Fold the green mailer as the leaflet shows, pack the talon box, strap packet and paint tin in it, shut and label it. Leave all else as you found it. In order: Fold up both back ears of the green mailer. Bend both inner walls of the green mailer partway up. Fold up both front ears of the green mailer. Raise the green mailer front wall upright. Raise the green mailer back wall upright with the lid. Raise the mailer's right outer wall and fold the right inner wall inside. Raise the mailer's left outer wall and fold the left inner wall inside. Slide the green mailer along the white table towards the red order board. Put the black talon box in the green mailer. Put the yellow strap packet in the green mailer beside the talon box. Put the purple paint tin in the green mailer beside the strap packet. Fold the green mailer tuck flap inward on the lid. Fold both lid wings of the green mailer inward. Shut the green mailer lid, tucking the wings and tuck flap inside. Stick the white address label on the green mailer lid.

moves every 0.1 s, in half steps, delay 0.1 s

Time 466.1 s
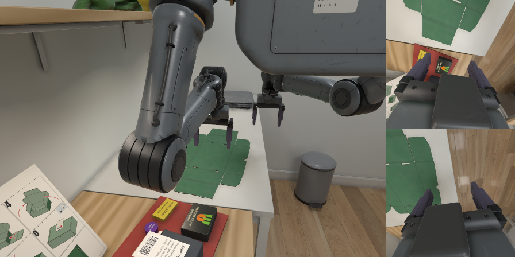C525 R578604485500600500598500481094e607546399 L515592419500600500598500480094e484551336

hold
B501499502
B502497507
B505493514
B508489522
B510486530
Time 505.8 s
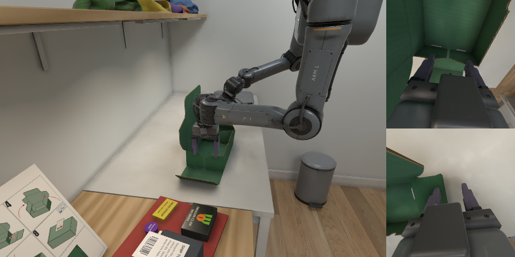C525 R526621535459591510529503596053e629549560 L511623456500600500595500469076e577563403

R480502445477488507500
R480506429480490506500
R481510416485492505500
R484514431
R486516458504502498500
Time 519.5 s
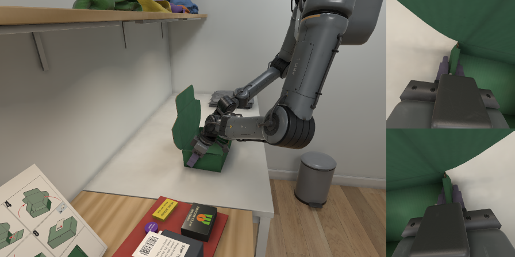C525 R513637520454587517531498595015e611555552 L495637462453587512528503596015e556557379

L498532496
L498540496498498503500
L498540496
L498536496
L497526498
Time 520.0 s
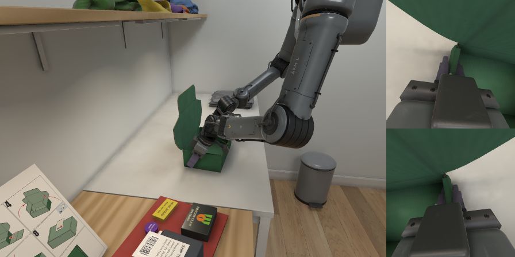C525 R513637520454587517531498595015e611554552 L495638462454588511528503596015e556557379

L497514498
L497506498
L496500500502498508500
hold
L497502498
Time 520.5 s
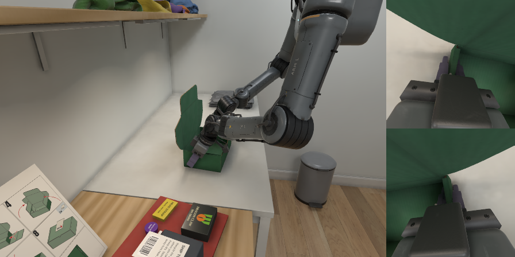C525 R513637520454587517531498595015e611555552 L495638462453587511528503596015e556558379

hold
L498504499501498503500
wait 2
R501514503503500502500
R501526503
R501536503
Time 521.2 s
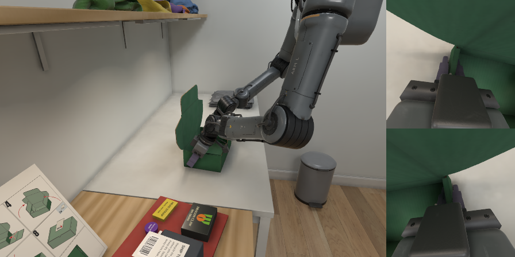C525 R513637520454587517531498595015e611555551 L495637462452587512528503596015e556557379

R501542503
R501542503505500503500
R500538504
R500526504
R498514503
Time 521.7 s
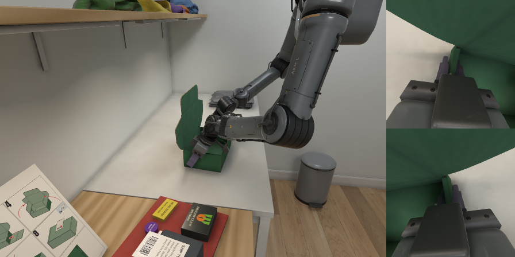C525 R514638519455588516531498595015e611555551 L495637462452587512528503596015e556557379

R498506503
R498500503503500507500
hold
R499502502
R499502502
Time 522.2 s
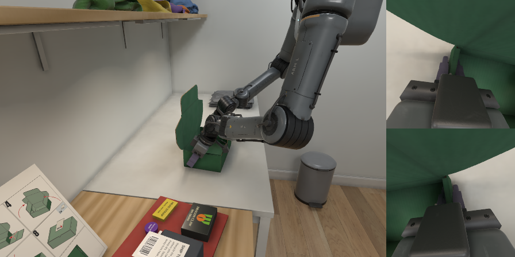C525 R513638520454587517531498595015e611555551 L495637462452587512528503596015e556558379

hold
hold
B503497507
B507493519
L497504498 B513487532
B518482544
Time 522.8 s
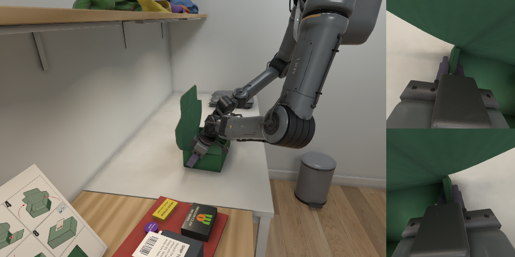C525 R510637519453587515527498596015e604555555 L493637460452587510524503597015e558557380

B523478555
B526475563
B529473569
B531472573
B531472574
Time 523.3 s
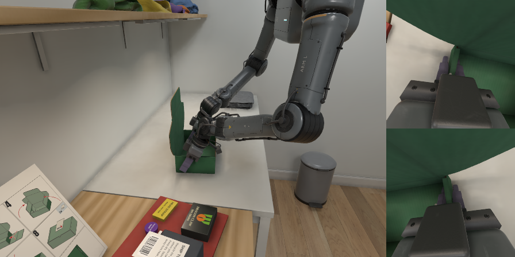C525 R488637511451587504504498600015e569555569 L485637450451587498502503600015e567557387

B530472573
B529473569
B526476563
B522479554
B518483544
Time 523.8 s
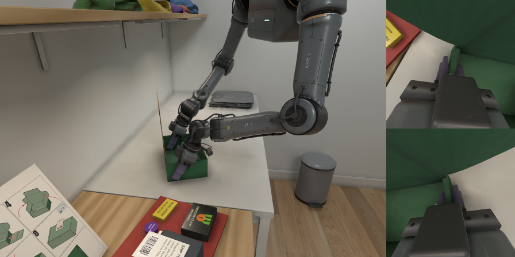C525 R465637496452587491478498597015e531555573 L479637437453587486475503597015e574557397

B513488532
B508493519
hold
hold
R503500499500500500540 L503500499500500500540 B500500500
